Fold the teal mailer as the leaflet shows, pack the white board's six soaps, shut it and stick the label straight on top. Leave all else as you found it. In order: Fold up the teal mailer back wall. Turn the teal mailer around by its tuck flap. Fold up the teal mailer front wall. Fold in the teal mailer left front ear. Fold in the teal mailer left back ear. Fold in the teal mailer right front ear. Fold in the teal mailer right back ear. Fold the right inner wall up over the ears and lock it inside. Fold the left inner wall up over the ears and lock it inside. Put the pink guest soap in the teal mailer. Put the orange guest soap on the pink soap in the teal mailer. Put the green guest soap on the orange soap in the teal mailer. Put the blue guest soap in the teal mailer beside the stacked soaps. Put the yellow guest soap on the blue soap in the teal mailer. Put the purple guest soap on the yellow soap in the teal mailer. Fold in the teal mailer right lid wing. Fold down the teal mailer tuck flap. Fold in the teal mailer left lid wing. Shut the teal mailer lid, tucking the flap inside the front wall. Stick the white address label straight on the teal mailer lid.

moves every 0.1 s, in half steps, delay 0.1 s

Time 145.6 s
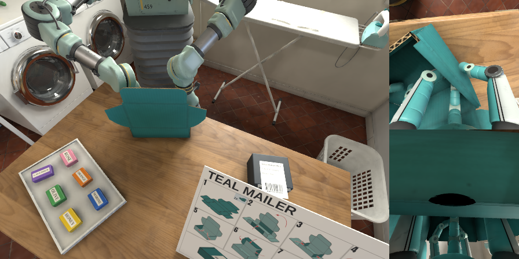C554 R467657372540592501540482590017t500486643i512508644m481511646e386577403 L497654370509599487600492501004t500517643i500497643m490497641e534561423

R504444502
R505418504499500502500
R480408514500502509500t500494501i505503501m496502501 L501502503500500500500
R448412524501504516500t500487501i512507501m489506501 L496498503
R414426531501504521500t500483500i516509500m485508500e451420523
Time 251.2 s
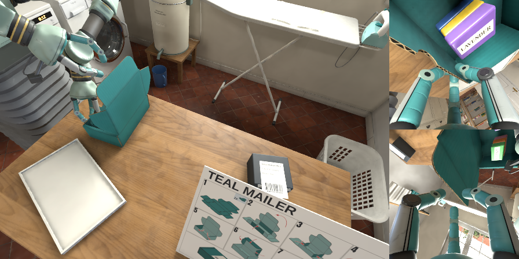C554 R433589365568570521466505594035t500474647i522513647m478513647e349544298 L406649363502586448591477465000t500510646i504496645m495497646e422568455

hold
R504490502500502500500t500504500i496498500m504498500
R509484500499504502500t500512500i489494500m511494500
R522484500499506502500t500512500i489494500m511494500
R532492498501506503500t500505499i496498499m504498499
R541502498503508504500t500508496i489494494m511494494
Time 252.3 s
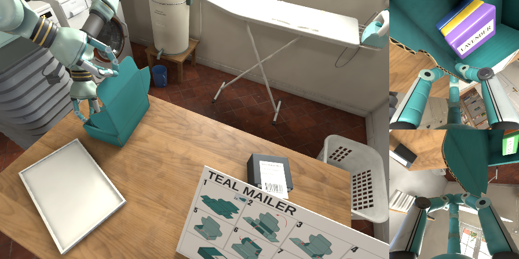C554 R445591363565573519475497597000t500492645i506503644m493503644e356547303 L406649363502586448591477465000t500510646i504496645m495497646e422568455

R492524503
R479526507t500499500i504503502m499501501
R468526511t500499501i506503503
R464524514i507504504
R462526515i509504504
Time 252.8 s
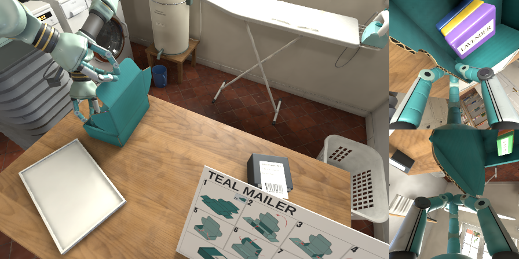C554 R441594365564574520477494597002t500489647i504503644m490505647e355548302 L406649363502586448591477465000t500510646i504496645m495497646e422568455

R463530513
R465536512i510505504
R468542511
R473550509i508504504
R481554506
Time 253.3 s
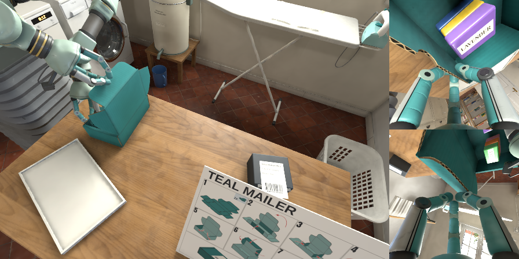C554 R433602367564574520477494597007t500489647i511506647m491505646e354551299 L406649363502586448591477465000t500510646i504496645m495497646e422568455

R489556504
R497556501e510534498
R504552500i505501502e511530501
R510548498i506501502
R515542496t500497501
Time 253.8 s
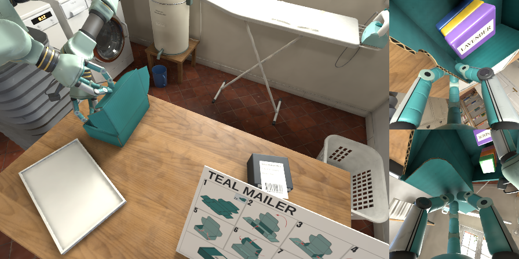C554 R433612367565574520477494597007t500492645i513508649m491505646e356557299 L406649363502586448591477465000t500510646i504496645m495497646e422568455

R516534494i499499499
Rt500496502i496498498
R503508499t500495503i495498498
R490486502
R480468504t500495502
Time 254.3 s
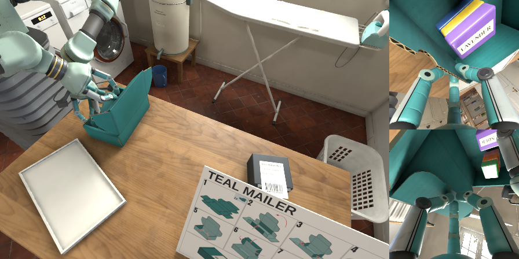C554 R435616367564574520477494597005t500490646i510506647m491505646e357560299 L406649363502586448591477465000t500510646i504496645m495497646e422568455

R479448506t500495502
R485440504e488458501
R497438501
R508438497
R515432496t500501500
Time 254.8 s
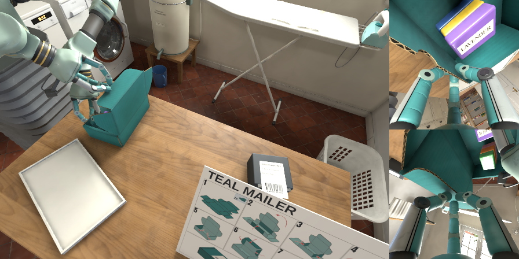C554 R433604367564574519477494597008t500486648i510506647m491505646e354552299 L406649363502586448591477465000t500510646i504496645m495497646e422568455

R515430496t500503499
R510448498
R504472500t500502499
hold
hold
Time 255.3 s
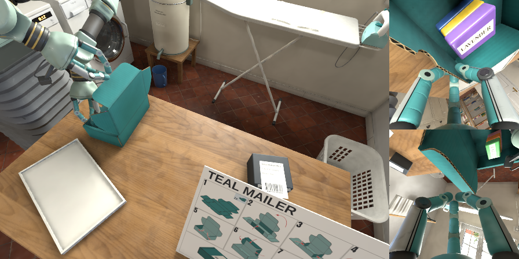C554 R435595367564574519477494597006t500489647i510506647m491505646e353547300 L406649363502586448591477465000t500510646i504496645m495497646e422568455

hold
Rt500492500i507504500m493504500 L499504502t500487493i485510489m517510488
Rt500484500i514508500m486509500 L498498504t500501500i499500500m501500500
Rt500484500i514508500m486508500 L496496503t500502500i501499500m499499500
L494490504t500502500i502499500m498499500
L494474504t500503499i503499499m497498499
Rt500499500m498501500 L493456505t500507500i507496500m492495500
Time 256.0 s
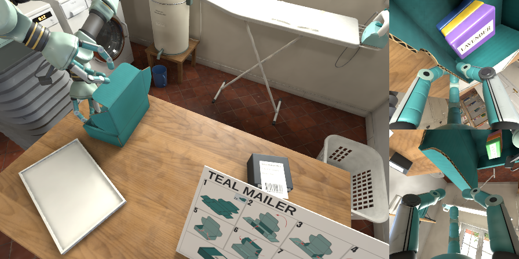C554 R435595366564574520477494597038t500472647i523514647m477513646e353547300 L406648364502586449591478466005t500514647i507495646m492496647e422567455

L489438513t500517500i515492501m485491500
L491430527499498502500t500504500i506497501m495496500e494450530
R497498501 L506438565495488515500t500507500i510496501m492495500e496470585
R495498502500498500500 L522452606488478530500t500511500i513494500m488493500e493496646
R480494510494492499500 L537464634484470541500t500517500i517491500m483490500
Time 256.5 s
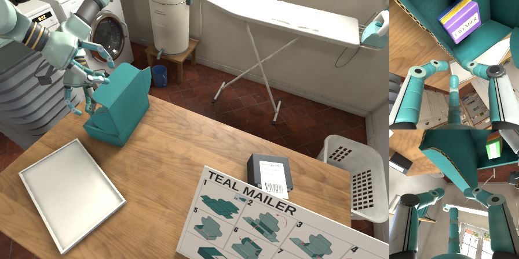C554 R435595366564574520477494597040t500472647i524514647m476514646e353547300 L406635370500585448593481470030t500525647i519489647m481489646e422559469

R463492522487484500500 L544468642482468547500t500512500
R450494534480474499500e494472508 L554470635482466547500
R445502540478470500500 L565472627483466545500t500501500
R449514546478466500500 L581476617483468543500
R456526550478464500500 L592478612483468543500
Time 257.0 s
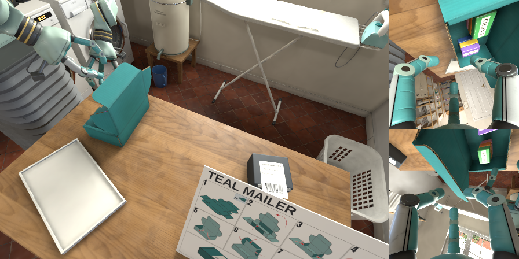C554 R427594372561576521462506592040t500472647i524514647m476514646e352542302 L418629400488575435599512495063t500540647i534481647m465480647e412568508

R466540552479462501500 L604480602483470543500
R473550556479462501500 L610480589482468542500
R477558556480462499500 L617482566482468540500
R479564552482462500500e540518537 L622482542482468540500
R481572548482462500500 L631484510483468543500
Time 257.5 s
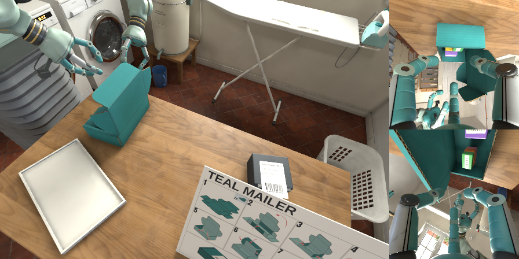C554 R420605385555580525438519576040t500472647i524514647m476514646e359543309 L443624419482561423588544515064t500540647i534480647m465480647e407577516

R485576544484460501500 L633488487483468543500
R488578539486460502500 L629490469485470539500
R490576531486462502500 L620492463485472535500
R489572523488464501500e527538522 L594492454488476530500
R489566519488466501500e523534518 L562496446491480522500
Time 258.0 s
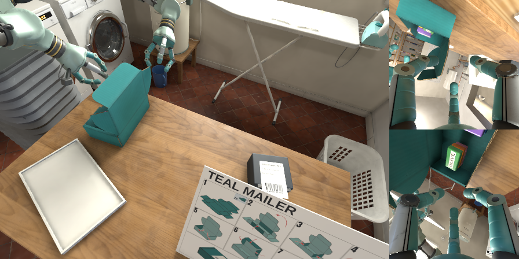C554 R418622394545584529418526551040t500472647i524514647m476514646e367551315 L471622415484546413565571525064t500540647i534480647m465480647e418583494

R488560510493470501500e516534512 L521500435496486513500
R488552507493474501500 L489502428
R490536502496482500500 L477502442
L481500466
R496504498500496500500
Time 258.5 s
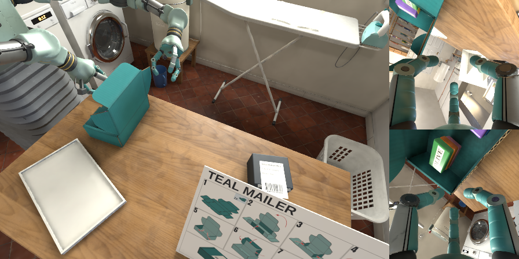C554 R416634396538586533409528532040t500472647i524514647m476514646e370556317 L475622402487542410557577528064t500540647i534480647m465480647e420585487

hold
Li501499500
L496496500500500500500
Li501500500
hold
R496496498
hold
L496498498
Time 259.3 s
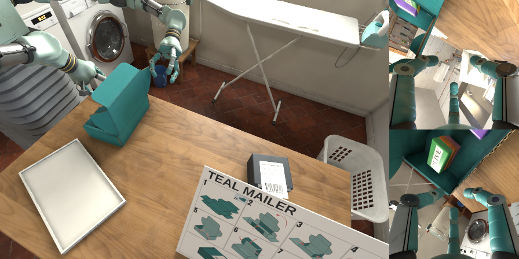C554 R416635396538586533409528531040t500472647i524514647m476514646e369556316 L474623401487542410557577528064t500540647i535480646m465480647e420585487

hold
R496498498
hold
R496508498
R498534495500502500500
R500562491500504500500
R503572490
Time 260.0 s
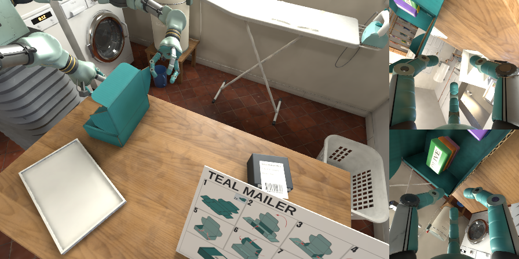C554 R416638396538586533409528532040t500472647i524514647m476514646e370560316 L474623401487542410557577528064t500540647i535480646m465480647e420585487

R504560493e511550505
R503534495
hold
hold
R496498500t500506500i495497500m504498500
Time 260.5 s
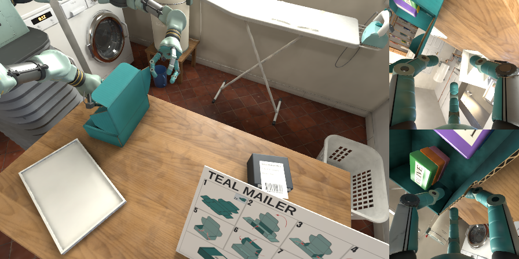C554 R417648395538586533410527533040t500472647i524514647m476514646e371567316 L474623401487542410557577528064t500540647i535480646m465480647e420585487

hold
Rt500506500i495497500m504498500
Rt500506500i495497500m504498500
Rt500506500i495497500m504498500
Rt500506500i495497500m504498500
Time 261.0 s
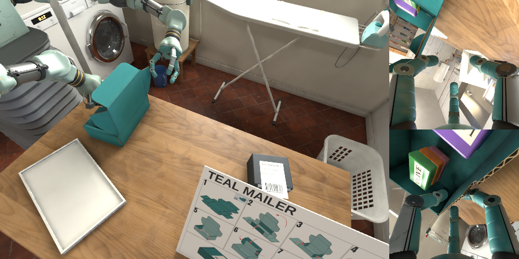C554 R417648395538586533410528533026t500480647i518511647m480511646e371567316 L474623401487542410557577528064t500540647i535480646m465480647e420585487

Rt500506500i495497500m504498500
Rt500506500i495497500m504498500
Rt500506500i495497500m504498500
Rt500506500i495497500m504497500
Rt500501499i494496499m504497500
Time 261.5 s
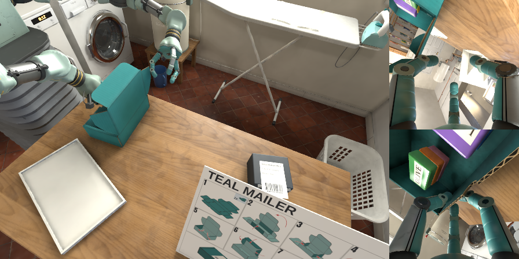C554 R417648395538586533410528533011t500489647i512507648m486508647e371567316 L474623401487542410557577528064t500540647i535480646m465480647e420585487

Rt500500499i494496499m504497500
Ri493495499m505498500
Rm505498500
Rm505497500
Rm505497500
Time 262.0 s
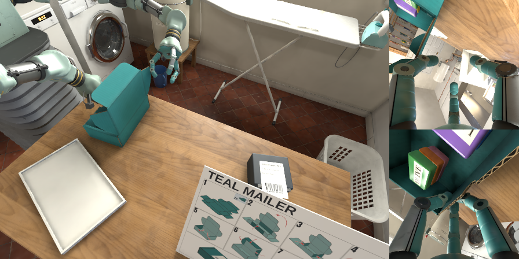C554 R417648395538586533410527533005t500488647i507506649m492505647e371567316 L474623401487542410557577528064t500540647i535480646m465480647e420585487

Rt500509496i488491492m509495494
Rt500518490i476485482m520488484
Rt500527483i467480469m529483472
Rt500527482i467479468
Rm529483473
R498500499i468480469
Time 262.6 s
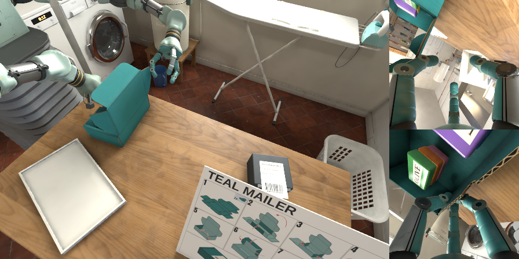C554 R417648395538587533409527533000t500489647i504504647m494503646e371567316 L474623401487542410557577528064t500540647i535480646m465480647e420585487

R498504499
R498506499
R498508499 Li500499500
hold
R498508499
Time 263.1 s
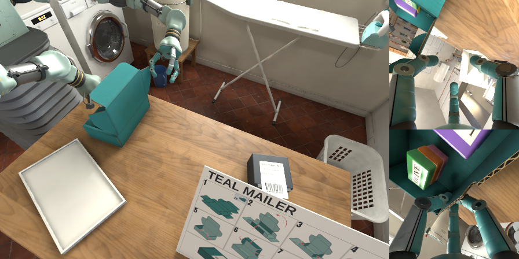C554 R417649395538586533409528532000t500489647i504504647m494503646e371567316 L474623401487542410557577528064t500540647i535480646m465480647e420585487

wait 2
L480496495499502497500
L464498491497504492500
L453498497497504492500
L450500502
L450500507499492497500e478496558
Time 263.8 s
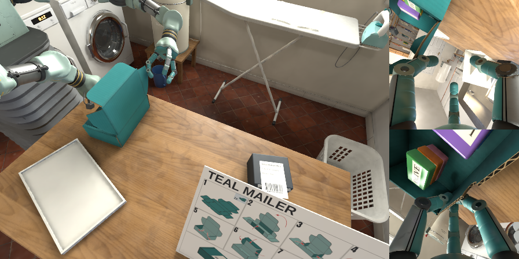C554 R417649395538586533409527532000t500489647i504504647m494503646e371567316 L469623401487541410560576526064t500540647i534480646m465480647e418586493

L446502505499484497500e475496566
Rt500526483 L448500497497480496500e475494561
L450500489496484498500
L455498478495486496500i502499501
R502508496 L460500472496488494500i502498501
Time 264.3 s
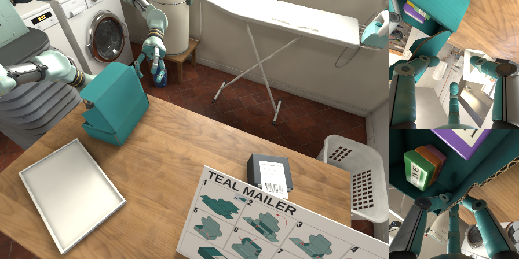C554 R416649395538586533409527532000t500490646i504504647m494503646e371568316 L458623401497540408559575531063t500540647i533481646m465480647e413584506

L466500470495488491500i503498501
L470500470495490488500i504497501
Ri469480470 L480500468495490493500i506496501
L490498466498490499500i507495501
L501496465501492507500i509494502
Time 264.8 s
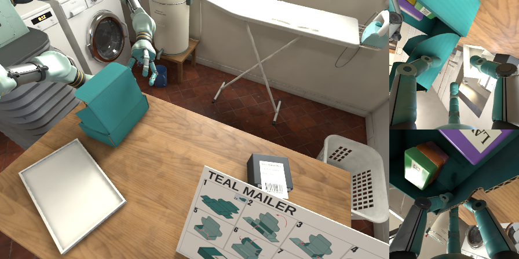C554 R417649395538586533410528532000t500490646i503504647m494502646e371568316 L453623395507536407560572533061t500540647i530483646m465480647e412585507

L510494467505492513500i509493502
L515496469506492516500i510492502
L518496473506492516500
Rm530485474 L514496480i508492501
L506496487502498505500
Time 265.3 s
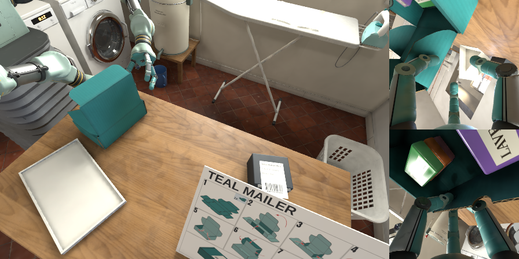C554 R417649394538586533410528533000t500490646i502505647m493501646e371568316 L456623389509540409551577539064t500540647i536481647m465480647e416580501

L494494504500504500500
L484496519500508496500i504493501
L482498533498512495500
Rt500524484 L489498541499514493500i503494500
Ri470479470 L499500539500512496500i502496500
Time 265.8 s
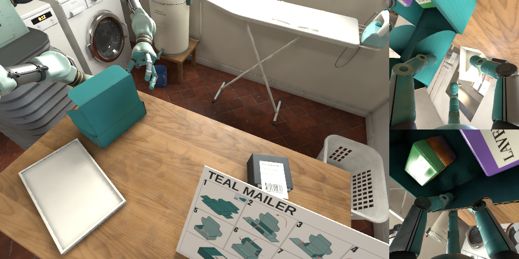C554 R417649394539586533410528533000t500490646i502505647m493501646e371568316 L455623393505540408554576536067t500540647i538477647m465480647e414582505

L508498533501512498500i501499500
L515498528500510500500i500501500
L519496525500510500500i499502500
Rt500524485 L514496516i498502499
Li497503499
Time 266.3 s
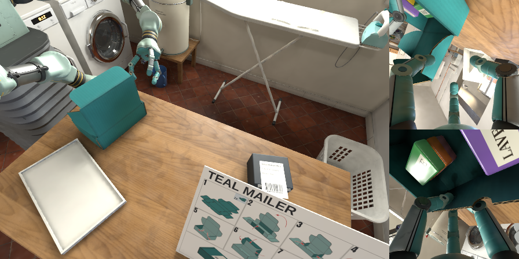C554 R417649394539586533410528533000t500490646i502505647m493501646e371568316 L457623400498540408558575531067t500540647i538476647m465480647e413584506

Li497503500
Li498503500
hold
Ri470479469
hold
L496496498
hold
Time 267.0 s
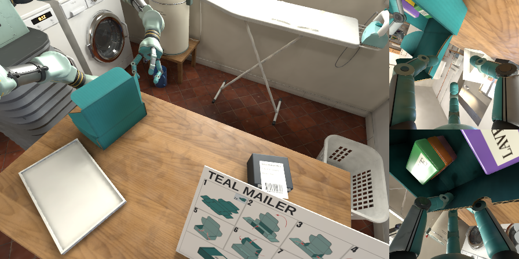C554 R417649394539586533410528533000t500490646i502505647m493501646e371568316 L458623400497540408558575531064t500540647i535480647m465480647e413584506

L496496498
hold
hold
R496508503 L510498489501516498500t500507500i506496500m494497500
R496510503 L523498480500532496500
R496512503 L532496471498544495500i505497500
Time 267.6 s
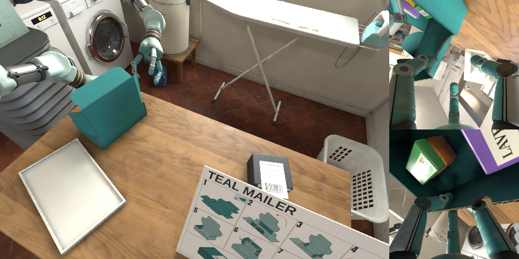C554 R417649394539586533410528533000t500490646i502505647m493501646e371568316 L459623399490540409561575526073t500545647i538478647m462478647e415585501

R496514503i470478468 L534496467497544496500
L523492462497530496500i501500500
Ri471480471 L510492461
L488496465498500499500
L470500474500494500500
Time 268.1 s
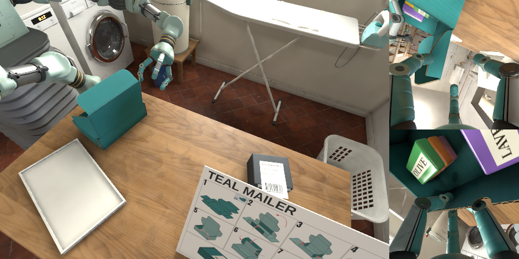C554 R417649394539586533410528533000t500490646i502504646m493501646e371568316 L464622392473539412566574512079t500547647i542475646m460477646e421586482

L460504482498488499500
L457502488496484498500i498503500
L460502487495482497500
L463500484495484496500i497504500
Rt500524486 L468500480496484498500
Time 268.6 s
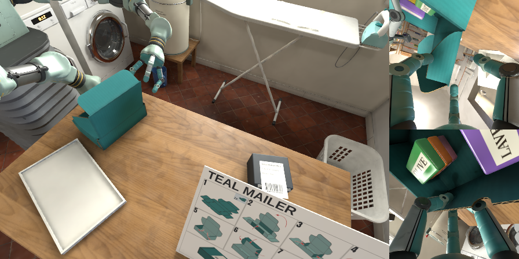C554 R417649394539586533410528533000t500490646i502504646m493501646e371568316 L455623388482537409566573517078t500547647i542476646m460477646e418588493

Ri470479470 L473500478496486498500
L481500484
hold
L495498496500498500500
Lm501498501
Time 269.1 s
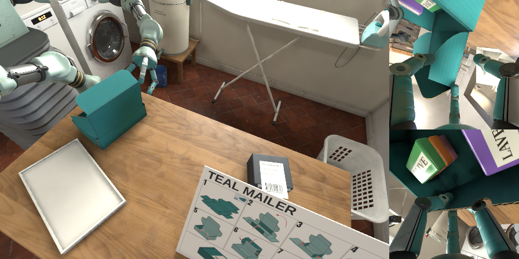C554 R417649394539586533410528533000t500490646i502504646m493501646e371568316 L452623386489535407565573520077t500547647i540478646m459478646e417588496

Li500500501
Lm501497501
L499498497m501497500
L508498506
L519498516m501497500
